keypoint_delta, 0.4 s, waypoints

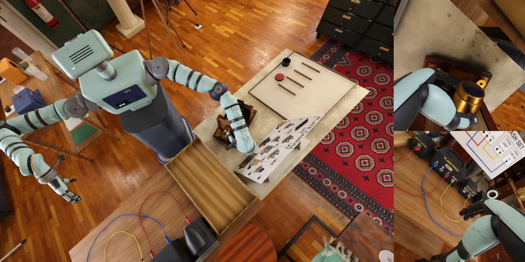R -710 717 85, 0 100 0, 51 0 -86, 81, tips 13 -10 103, 18 89 104, 3 90 105. L -17 935 396, -54 20 81, -18 -98 12, 39, tips 13 -13 104, 20 -64 105, 5 -64 106. Base. Camera 1037, -18 89 41, 98 20 0

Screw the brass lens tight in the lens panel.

R500500500500500501500500501t500500500 L500502499504511499498483504t499487498i500506499m500509498 B500500500
